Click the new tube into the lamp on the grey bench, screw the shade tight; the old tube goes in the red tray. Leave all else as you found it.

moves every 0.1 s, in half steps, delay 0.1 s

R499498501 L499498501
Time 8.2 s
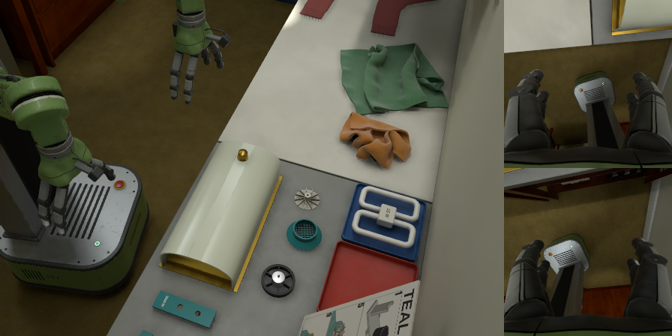C550 R421694392500600500455500411126t518426647i518574647m482574647r482426647e367657440 L473687475502600494457496410126t518574647i518426647m482426647r482574647e409644520

R499492501 L499494501
R499480501e500482500 L497480503e500482500
R497462503e500466500 L497462503e500466500
R497448503e501456499 L497448503e501452499
R497448503e501454499 L497448503e501452499
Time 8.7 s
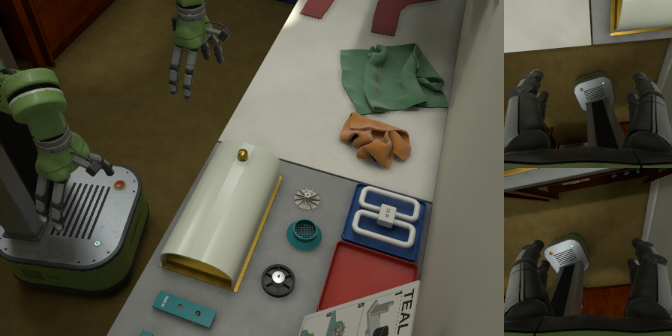C550 R421687392500600500455501411126t518426647i518574647m482574647r482426647e367651440 L473680475502600494457496410126t518574647i518426647m482426647r482574647e409638520

R499450501e501454499 L499450501e501452499
R500452503e501456499 L500454503e501454499
R500462503e500458500 L500462503e500460500
R499478501e499472501 L500476503e500474500
R497492503 L497492503
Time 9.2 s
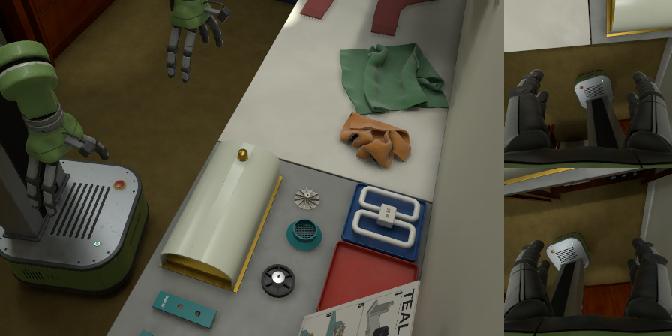C550 R421677391500600501455501411126t518426647i518574647m482574647r482426647e367640440 L473670475502600494457496410126t518574647i518426647m482426647r482574647e409627520

hold
hold
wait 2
Rt500497499i500503499m500503499r500497499
Rt500489494i500511494m500511494r500489494
Rt500480487i500521488m500521488r500479488
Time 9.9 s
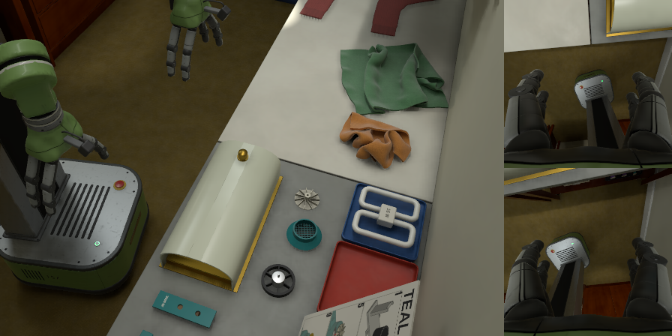C550 R421677392500600501455501411126t518424646i518575646m482575646r482425646e367640440 L473670475502600494457496410126t518574647i518426647m482426647r482574647e409627520

Rt500477483i500524484m500524484r500476484
Rt500484486i500518487m500518487r500482487
hold
Rt500498498
hold
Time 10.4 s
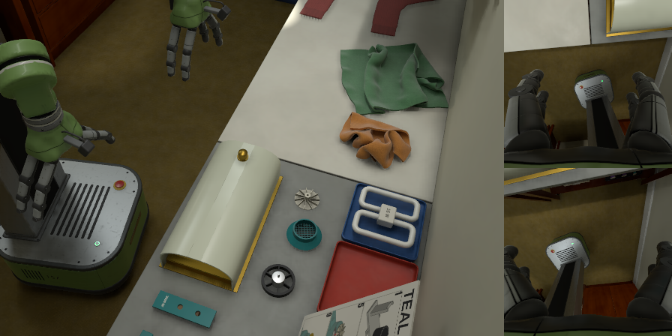C550 R421677392500600501455501411126t518399627i518602629m482602629r482398629e367640440 L473670475502600494457496410126t518574647i518426647m482426647r482574647e409627520

Lt500499500i500501500m500501500r500499500
R501498507500492500500 L492500510t500493500i500507500m500507500r500493500
R506500516500480500500 L485504519t500488500i500512500m500512500r500488500
R513502529501462499500 L483504520t500489500i500511500m500511500r500489500
R519504539501444499500 Lt500492500i500511500m500511500r500489500
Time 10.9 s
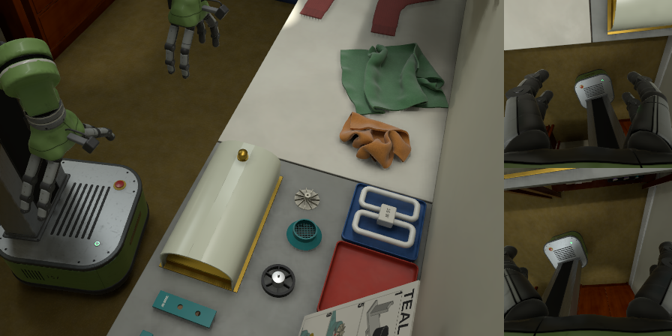C550 R423677394500600501468501405126t518399627i518602629m482602629r482398629e367640441 L471671478502600494457495410109t518562647i518438647m482438647r482562647e406629522

R525506548503428497500 L491500514500500497500t500494500i500511500m500511500r500489500
R530508554503418497500 L485504522t500495500i500511500m500511500r500489500
R534508558503414497500 L477508531t500495500i500511500m500511500r500489500
R533508560503414497500 L476508533501500499500t500493500i500511500m500511500r500489500
R530508559504414496500 L474508537t500492500i500511500m500511500r500489500
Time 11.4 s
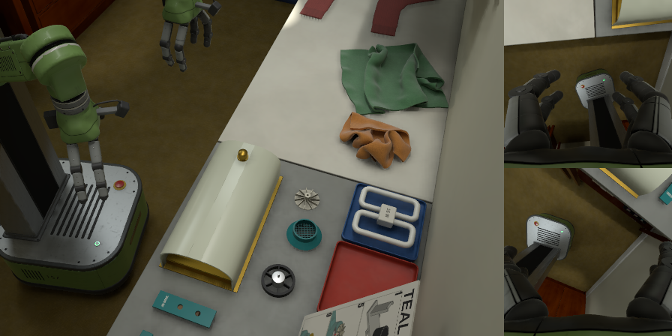C550 R430679408500600503537503407126t518399627i518602629m482602629r482398629e368643442 L467672483504600494457496410083t518553647i518454647m482454647r482546647e401631526

R525510561504412496500 L470510541500498497500t500491500i500511500m500511500r500489500
R525508561503412494500 L468510542t500491500i500512500m500512500r500488500
R524508562505412493500 L467512544501500499500t500491500i500512500m500512500r500488500
R521508565505412493500 L467510544501500499500t500491500i500505500m500505500r500495500
R518508565505414493500e500502508 L467512544501500499500t500489500i500505500m500505500r500495500
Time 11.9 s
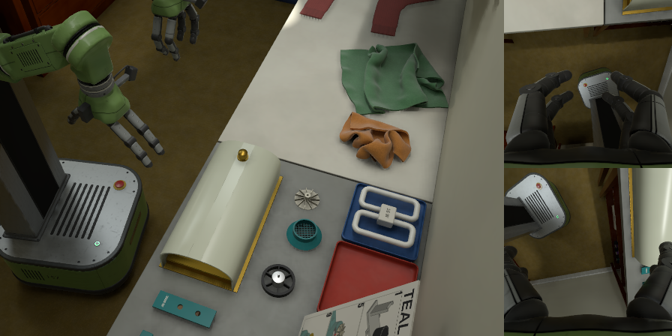C550 R437682423501600507592502461126t518399627i518602629m482602629r482398629e369646444 L459675493507600494457497410052t518538647i518470647m482470647r482530647e391635534

R517508566503414492500e498496510 L468512542501500499500t500495499i500503499m500503499r500497499
R517508566503412492500e500500508 L468512542503500497500t500490497i500519495m500519495r500481495
R514510566502412490500e500506508 L467512544t500497500i500501500m500501500r500499500
R512510564503414492500e500506508 L467512544501498499500t500497501
R508508566505412490500e498502507 L467510541500498497500t500499501
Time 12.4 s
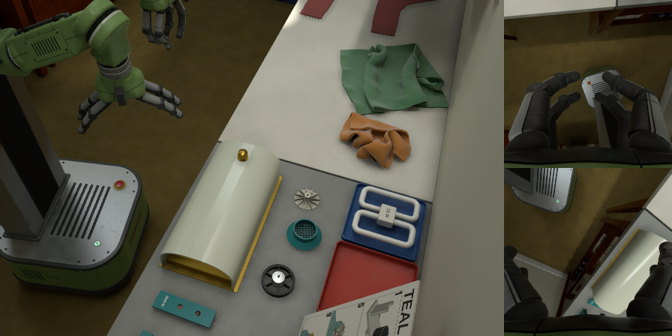C550 R441685440501600510593495536126t518399627i518602629m482602629r482398629e368647447 L451678504509599495458499409036t518528646i518476646m482476646r482524646e380639541

R505508565503412489500e495502507 L467512541
R500508565503412489500e491506508 L467510544501500499500
R494508565503414489500e491506508 L467512544501500499500
R491508565503414489500e490508507 L467512541
R490508563502412487500 L467512541501500499500
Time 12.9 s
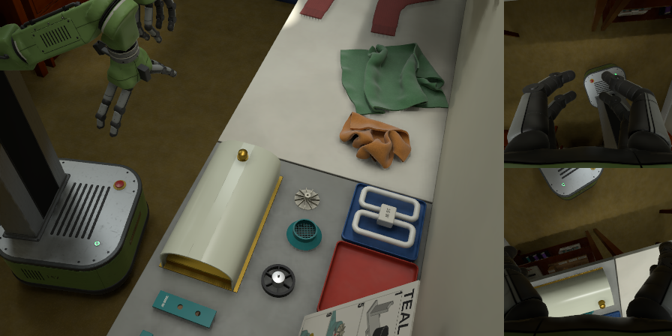C550 R441687457501599513540487591126t518399627i518602629m482602629r482398629e367648449 L443681515511599495458500409038t518527646i518473647m482473647r482527647e369642547

R487510563502412487500 L468510542503500497500
R487508563504412486500 L467512541
R486508564504414486500 L467512541501498499500
R486508564504414486500 L467512541500498497500
R486510564502414485500 L470510538
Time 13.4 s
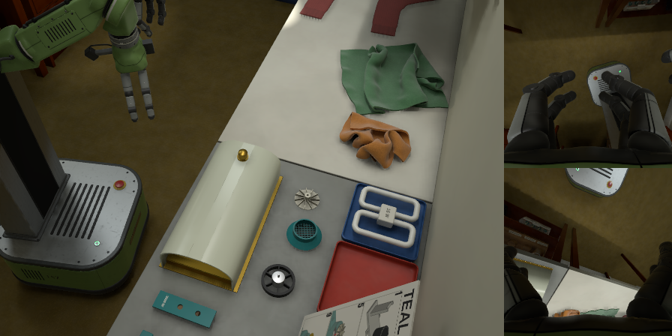C550 R438689473502599516463486592126t518399627i518602629m482602629r482398629e366654450 L435684525514599496459502409038t518527646i518473647m482473647r482527647e356643551

R487510563502414485500 L474508534501500499500
R487510563502414485500 L477508529501500499500
R488508565502414485500 L479508527
R489508559502422485500 L480508523
R490506552504430486500 L486504518501500499500
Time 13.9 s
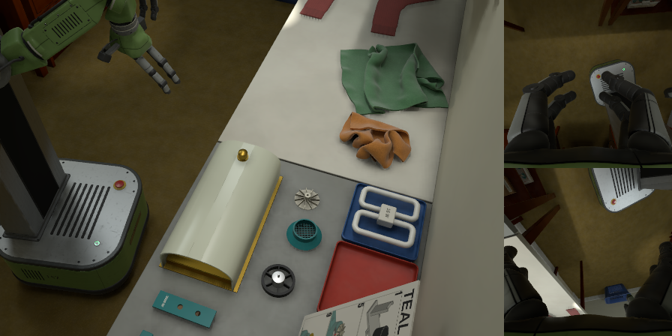C550 R435692489502598519409494541126t518399627i518602629m482602629r482398629e367659452 L429686533515599496459502409038t518527646i518473647m482473647r482527647e348647551

R491506541502446490500 L488504514
R493502528502462493500 L491502511
R495502513502480496500 L493502507
R498500504
hold
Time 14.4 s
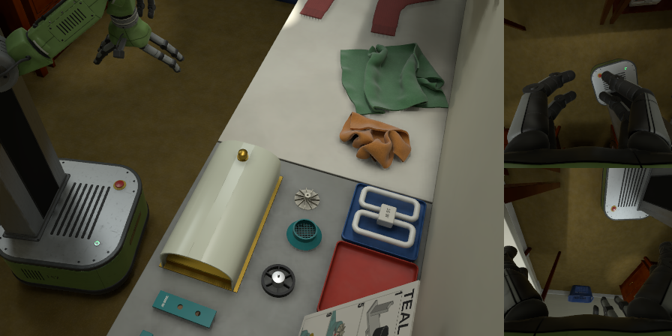C550 R434693496502598521401499512126t518399627i518602629m482602629r482398629e368661453 L428687535516599496459503409038t518527646i518473647m482473647r482527647e346648551

R499498499500500500500
hold
hold
B503498499
B508493497
B516486493
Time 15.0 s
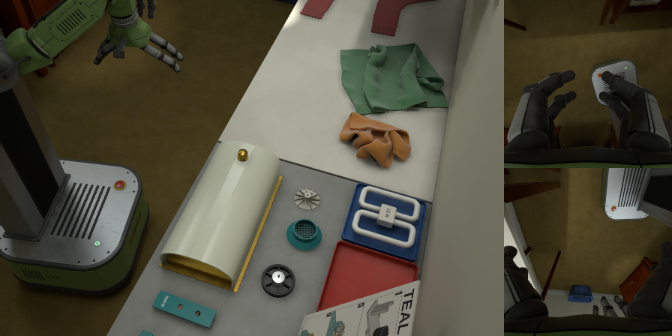C550 R434693495502598520401500512126t518399627i518602629m482602629r482398629e369661452 L428686534516599496458503409038t518527646i518473647m482473647r482527647e347648550

R503502494 B524478490
B533471487
B539466484
B544461482
B548458480
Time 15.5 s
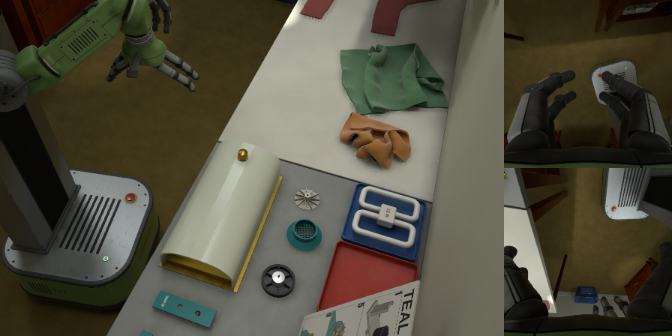C550 R449693473503598520401499517126t518399627i518602629m482602629r482398629e381661434 L445687513515599496454503411038t518527646i518473647m482473647r482527647e364648533

B551454479
B553453477
B554451477
B554452477
B552453479
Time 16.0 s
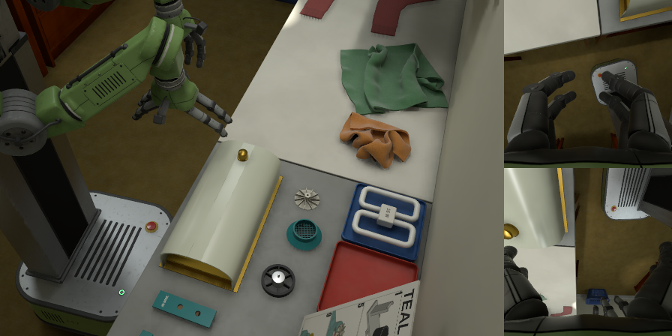C550 R470693437504598520403499525126t518399627i518602629m482602629r482398629e399661404 L469687477515599495447503415038t518527646i518473647m482473647r482527647e390648504

B550456480
B546460481
B540465483
B534470486
B527476489
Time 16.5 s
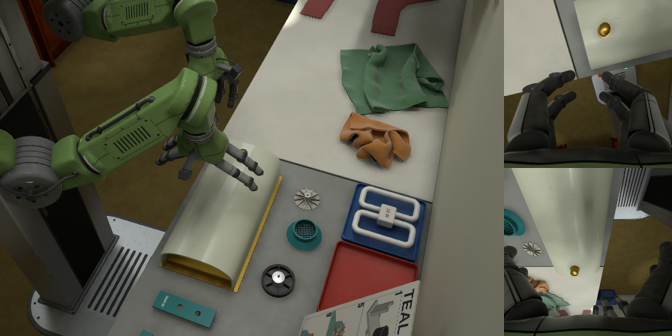C550 R486693406506598520405499531126t518399627i518602629m482602629r482398629e412661378 L487687446514599494442503419038t518527646i518473647m482473647r482527647e410648478

B520483492
B512490495
R498498506498500499500
hold
hold
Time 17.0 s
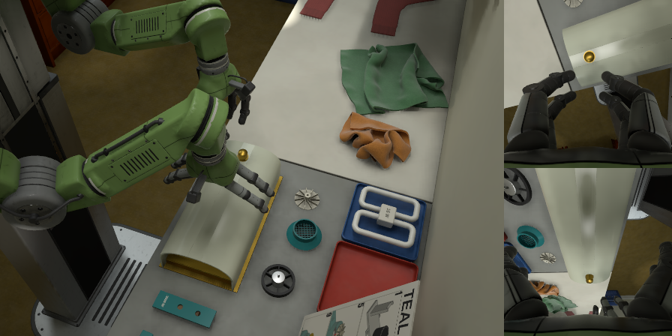C550 R489693399506598520405500532126t518399627i518602629m482602629r482398629e416661371 L491687439514599494440503420038t518527646i518473647m482473647r482527647e414648472

hold
hold
hold
R501514498 L505508494502498504500
R501530506 L510518490504498508500
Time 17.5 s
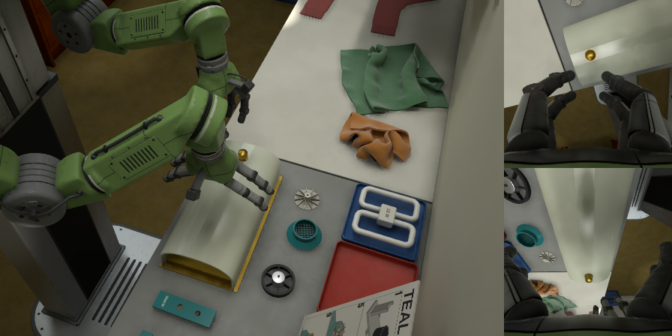C550 R489694399506598519405500532126t518399627i518602629m482602629r482398629e416662372 L492687439514599494441503419038t518527646i518473647m482473647r482527647e415648471

R503552510 L517532483505496513500
R503564510 L521542478507494517500
R501570506 L521548481508494516500
R500564503501500498500 L516546484506496512500
R500558500 L507538490
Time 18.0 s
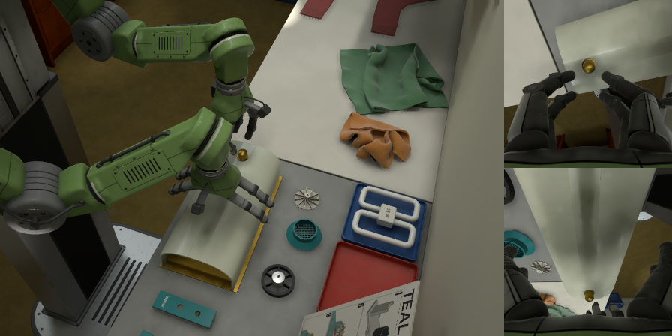C550 R490709401506598519405499532126t518399627i518602629m482602629r482398629e414668371 L496698435501600500444501417038t518527646i518473647m482473647r482527647e427651467

R498552499 L501528496
R496538499 L497516500
R496522502 L496508502
R497510500 L499504502500500500500
R498504499
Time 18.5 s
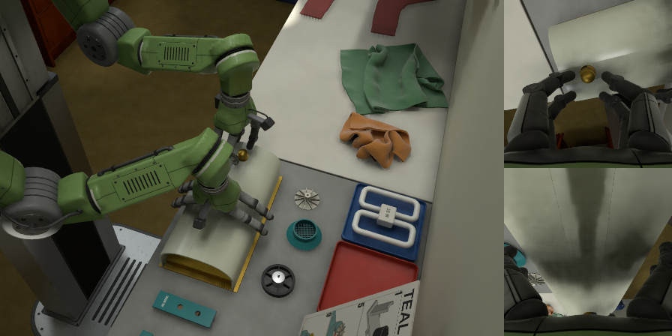C550 R490718401506598520405500532126t518399627i518602629m482602629r482398629e412670371 L496702434500600500444500417038t518527646i518473647m482473647r482527647e428653466

R498502499
hold
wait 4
R497498500 L497498500
hold
hold
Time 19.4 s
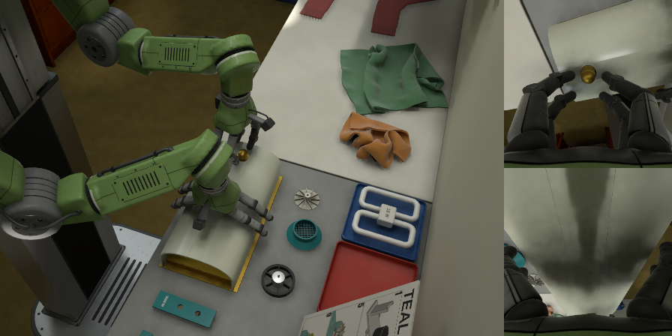C550 R490718401507598520405500532126t518399627i518602629m482602629r482398629e412670371 L496702434500600500444500417038t518527646i518473647m482473647r482527647e428653466

hold
Rt500505504i500494504m500494504r500506504 L497500500t500496500i500505500m500505500r500495500
L497500500498500499500
Ri500494503m500494503r500506503 Lt500496500i500505500m500505500r500495500
Rt500506505i500495503m500495503r500505503 Lt500496500i500505500m500505500r500495500
Rt500506505i500495503m500495503r500505503 Lt500496500i500505500m500505500r500495500
Rt500506505i500495504m500495504r500505504 L497498500t500496500i500505500m500505500r500495500
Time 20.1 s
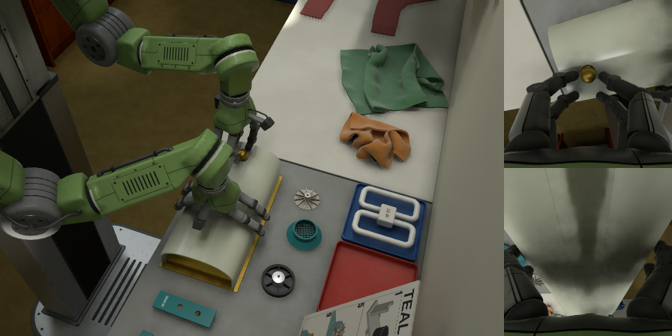C550 R490718401507598520405500532126t518406633i518594634m482594634r482406634e412670371 L496702434500600500444500417025t518521646i518480647m482480647r482520647e427653467

Rt500506504i500495503m500495503r500505503 L497498500500498500500t500496500i500505500m500505500r500495500
Rt500506504i500495503m500495503r500505503 Lt500496500i500501500m500505500r500495500
Rt500505503i500494504m500494504r500506504 L497500500500498500500t500498500m500505500r500495500
Rt500499499 L496500499500496500500t500501500m500505500r500495500
Ri500501499m500496503r500504503 L497500498500492500500m500505500r500495500
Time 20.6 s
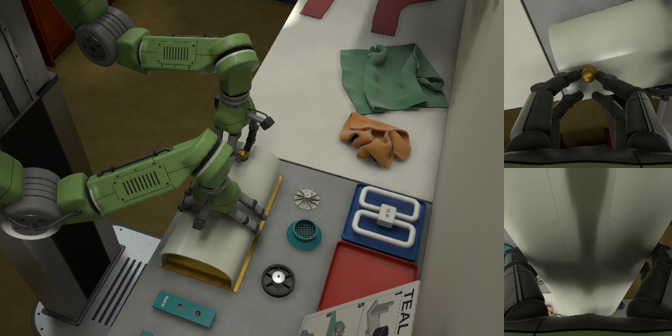C550 R490718401507598520405500532126t518413638i518588638m482586639r482414639e412670371 L496702434500600500445500416020t518517647i518482647m482487647r482513647e427653467

Rt500507503i500490505m500491504r500509504 L498500499500490500500m500506500r500494500
Rt500521509i500468511m500469510r500532510 L498498499500488500500m500506500r500494500
Rt500535511i500447511m500447510r500554510 L497498498500484500500t500499500i500503499m500502499r500498499
Rt500538510i500441509m500440508r500560508 L498498496500482500500t500486495i500521491m500518490r500482490
Rr500559508 L498500496500480500500t500474487i500538479m500534476r500466476
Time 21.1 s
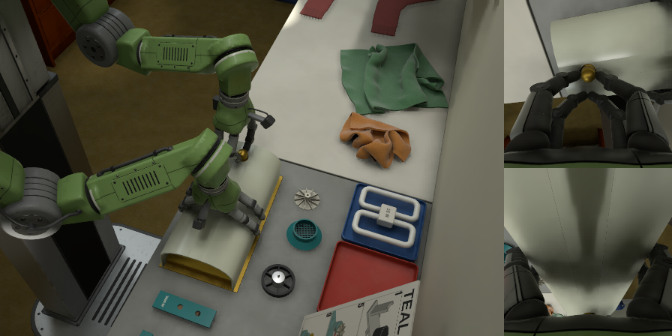C550 R490718401507598520405500532126t518415639i518584639m482583640r482416640e412670371 L496702434500600500455500411019t518517647i518482647m482493647r482507647e427654467

Rt500537510 L498498496500478500500t500467480i500547467m500542465r500458465
R497502500 L498498496500476500500i500545468
L499498494500470500500i500545468
L500496493500462500500
L500496490500446500500
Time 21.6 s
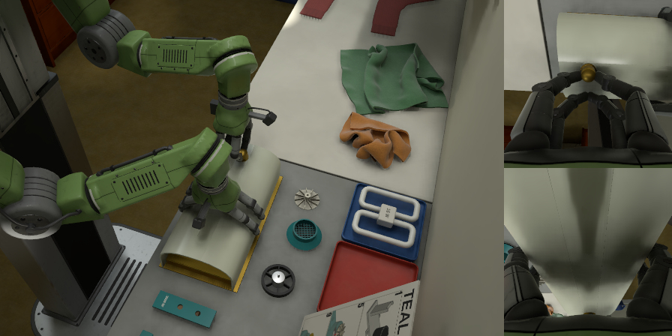C550 R490718401507598519405500532126t518415640i518584639m482583640r482417640e412670371 L495703433500600500476500403014t518515645i518485646m482495645r482505645e428655467

L501496488500430497500
L503496485500408497500
L506496485500388500500
L511496485500376500500
L514496488501374498500
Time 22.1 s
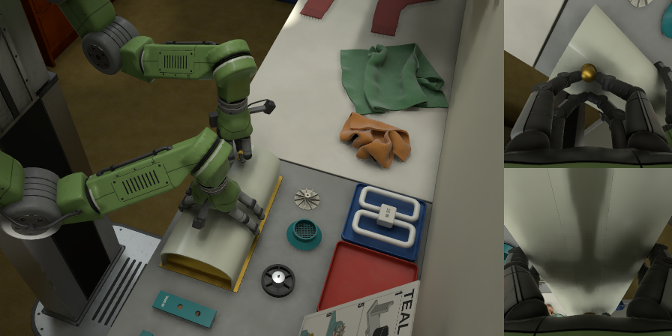C550 R490718401507598519405500532126t518415640i518584639m482583640r482417640e412670371 L496703429499600500549500413014t518515646i518486646m482495645r482505645e431659465

L516496492501374498500
L516496494500374500500e520510490
Rm500440508r500559508 L517496500500376500500e516502492
L518496503501376498500e513500492
L517496507501376498500e512500494
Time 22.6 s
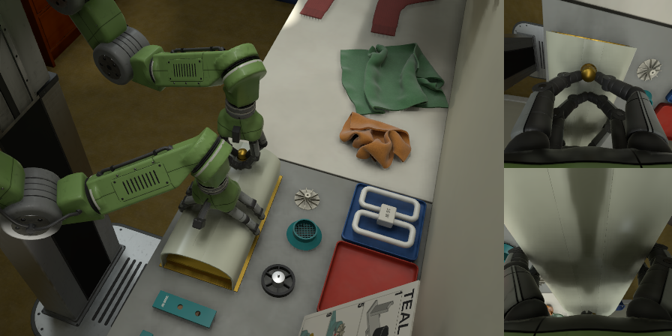C550 R490718401507598519405500532126t518415640i518584639m482583640r482417640e412670371 L500703427500600500600500504014t518515645i518485646m482495645r482505645e436662463

L515496511501374498500e511498495
L512496514500374500500e508496496
L508496516502376501500e507498497
L506496516502376501500e503498500
Rt500536509m500439507 L502496518500374500500e499498502
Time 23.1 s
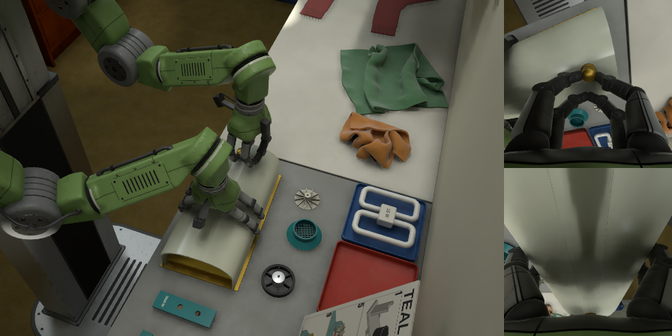C550 R490718401507598519405500531126t518415640i518584639m482583640r482417640e412670371 L504703430500600500543500590014t518515645i518486646m482495645r482505645e438662462

L496496516500374500500e493498503
L491496516500374500500e492498504
L488496513500376500500e489496505
L485496511499376502500e487498505
L483496507499376502500e487498505
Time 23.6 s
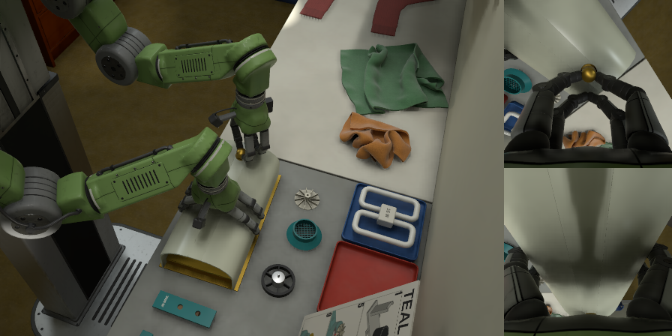C550 R489718401507598519405500531126t518415639i518584639m482583640r482417640e412670371 L504703435500600500440500580014t518515646i518486646m482495645r482505645e435662463

L479496505500374500500e485500507
L480496500500374500500e483500507
L480496498500380500500i499544469e487502505
L484496496499406502500i499544469
L489496495497436500500i499544469
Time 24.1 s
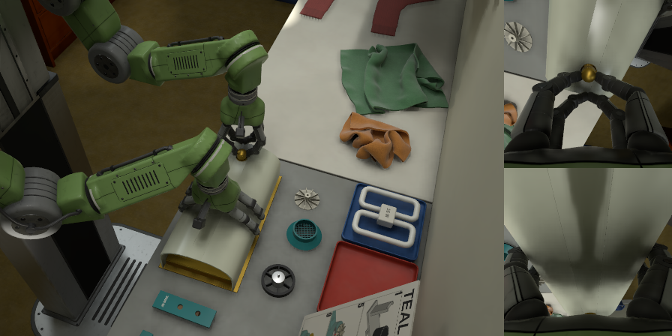C550 R490718401507598519405500532126t518415639i518584639m482583641r482417640e412670371 L499703437500600501401500487014t518515645i518485646m482495645r482505645e431663465

L495496494498468499500i499544469
Li499544469
Rt500535510m500438507 L500496497500498500500i498544469
Li498545469
Li498544469
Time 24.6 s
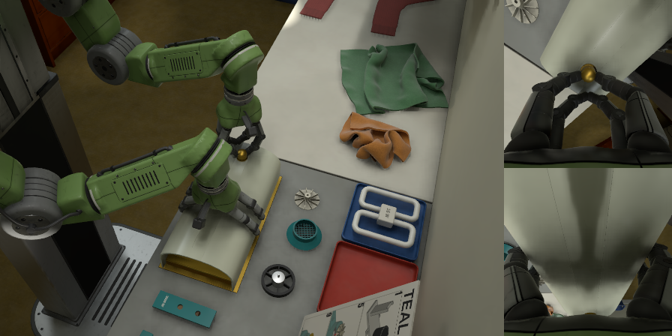C550 R490718401507598519405500532126t518415639i518584639m482583641r482417640e412670371 L498703437500600500406500467014t518515645i518485646m482495645r482505645e431664465

Lt501475487i499536479m500533477r500467477
L501496496499504502500t500491497i499514495m500513494r500487494
L502496497499510502500t500501500i500500501m500500501r500500501
L502498497498522499500t500501500i500499500m500499500r500501500
L504498498498540499500t500501499i500499499m500499499r500501499
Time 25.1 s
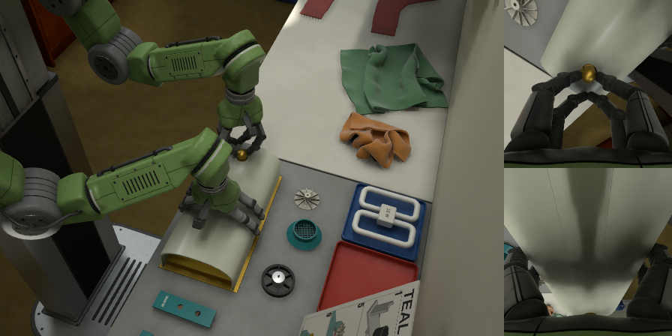C550 R490718401507598519405500532126t518415639i518584639m482583641r482417640e412670371 L499702436500600500403500474019t517518646i518483647m482493646r482507646e431663465

L510498500500570500500t500501499i500499499m500499499r500501499
L514500501500596500500t500505500i500496499m500493500r500507500
L515500496500612500500t501508501i500494500m500487501r500513501
L515500493500616500500t501506501i500496500m500488501r500512501
L513498489500616500500t501501500i500499500
